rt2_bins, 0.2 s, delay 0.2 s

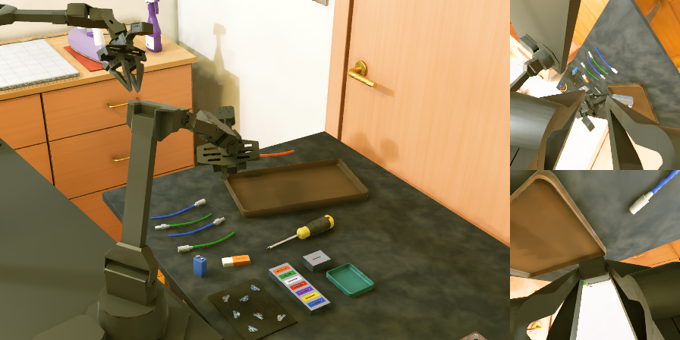R 513 -200 914, 45 47 -76, -79 60 -10, 27. L 401 60 1076, -10 -72 -69, 89 24 -38, 27. Camera -416 -1369 1751, 57 66 -49, 76 -65 2

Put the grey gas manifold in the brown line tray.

0 150 111 113 138 130 137 189 128 128 128 128 128 128 153
